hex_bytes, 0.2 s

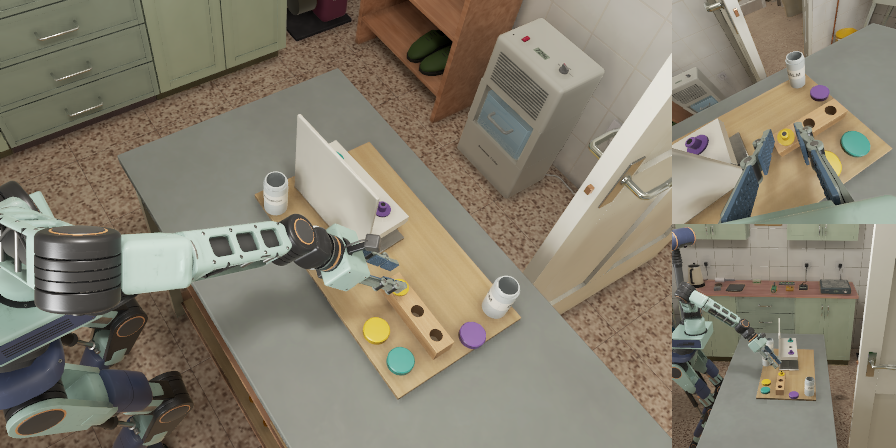R 189 1021 574, 70 69 19, 26 0 -96, 37. Base. Camera 1142, 7 83 56, 100 -8 0

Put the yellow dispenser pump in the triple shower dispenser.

7DD7FD889800800800BAD800800800
